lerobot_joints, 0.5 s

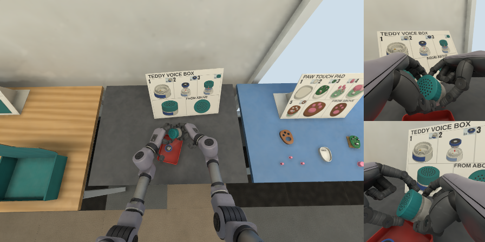R joints 5 -10 53 -111 36 129, 472 44 82, -2 68 -73, 98 16 13, 33, tips 14 13 124, 23 78 126, 5 45 63, -12 43 56, -28 40 51. L joints -10 -6 69 -75 25 95, 457 74 105, 37 -59 -72, -91 -7 -41, 51, tips 15 -13 124, 23 -80 125, 5 -79 125, -12 -43 56, -28 -40 51. Torso joints 646. Base. Camera 216 4 933, 36 3 -93, 8 -100 0
{"right_j1.pos": 4.9, "right_j2.pos": -9.6, "right_j3.pos": 53.5, "right_j4.pos": -110.9, "right_j5.pos": 35.5, "right_j6.pos": 128.7, "right_grip.pos": 35, "right_thumb_x.pos": 13.6, "right_thumb_y.pos": 13.4, "right_thumb_z.pos": 124.3, "right_index_x.pos": 23.3, "right_index_y.pos": 78.4, "right_index_z.pos": 125.6, "right_middle_x.pos": 5.0, "right_middle_y.pos": 44.7, "right_middle_z.pos": 63.1, "right_ring_x.pos": -11.8, "right_ring_y.pos": 42.8, "right_ring_z.pos": 56.1, "right_little_x.pos": -27.7, "right_little_y.pos": 40.1, "right_little_z.pos": 50.6, "left_j1.pos": -9.8, "left_j2.pos": -5.9, "left_j3.pos": 69.2, "left_j4.pos": -75.5, "left_j5.pos": 25.0, "left_j6.pos": 94.8, "left_grip.pos": 53, "left_thumb_x.pos": 14.8, "left_thumb_y.pos": -13.4, "left_thumb_z.pos": 124.3, "left_index_x.pos": 23.5, "left_index_y.pos": -79.9, "left_index_z.pos": 125.4, "left_middle_x.pos": 5.0, "left_middle_y.pos": -79.4, "left_middle_z.pos": 125.1, "left_ring_x.pos": -11.8, "left_ring_y.pos": -42.9, "left_ring_z.pos": 56.0, "left_little_x.pos": -27.8, "left_little_y.pos": -40.4, "left_little_z.pos": 50.8, "t1.pos": 645.9, "forward.pos": 0.0, "left.pos": 0.0, "turn_left.pos": 0.0}

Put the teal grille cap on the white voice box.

{"right_j1.pos": 9.7, "right_j2.pos": -7.9, "right_j3.pos": 52.5, "right_j4.pos": -123.2, "right_j5.pos": 43.8, "right_j6.pos": 139.5, "right_grip.pos": 19, "right_thumb_x.pos": 21.7, "right_thumb_y.pos": 50.5, "right_thumb_z.pos": 114.3, "right_index_x.pos": 20.4, "right_index_y.pos": 43.0, "right_index_z.pos": 113.8, "right_middle_x.pos": 5.0, "right_middle_y.pos": 44.7, "right_middle_z.pos": 63.1, "right_ring_x.pos": -11.6, "right_ring_y.pos": 42.4, "right_ring_z.pos": 56.1, "right_little_x.pos": -27.4, "right_little_y.pos": 39.7, "right_little_z.pos": 51.0, "left_j1.pos": 3.5, "left_j2.pos": 2.6, "left_j3.pos": 50.8, "left_j4.pos": -76.4, "left_j5.pos": 60.8, "left_j6.pos": 53.7, "left_grip.pos": 38, "left_thumb_x.pos": 16.0, "left_thumb_y.pos": -31.5, "left_thumb_z.pos": 121.5, "left_index_x.pos": 22.5, "left_index_y.pos": -70.2, "left_index_z.pos": 124.4, "left_middle_x.pos": 5.0, "left_middle_y.pos": -70.8, "left_middle_z.pos": 123.4, "left_ring_x.pos": -11.7, "left_ring_y.pos": -43.0, "left_ring_z.pos": 56.1, "left_little_x.pos": -27.6, "left_little_y.pos": -40.5, "left_little_z.pos": 50.8, "t1.pos": 646.0, "forward.pos": 0.0, "left.pos": 0.0, "turn_left.pos": 0.0}
